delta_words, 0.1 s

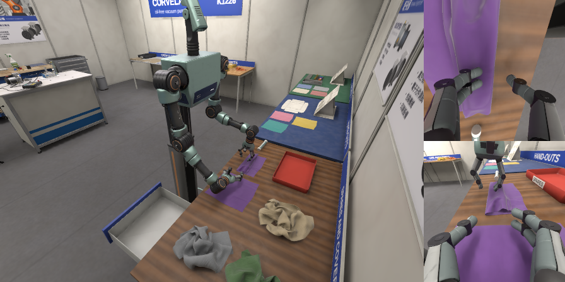R 143 862 936, 52 31 80, 84 0 -54, 59, tips 0 -39 146, 12 37 147, -12 38 147. L 236 876 1118, -12 99 8, -83 -14 53, 42, tips 0 30 145, 12 -29 147, -12 -29 146. Base. Camera 1716, -1 55 84, 100 2 0

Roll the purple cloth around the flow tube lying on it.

R right 0 open 1t500500500i500500500m500500500 L right 3 down 2 near 2 open 1t500499501i500499500m500499501 B500500500
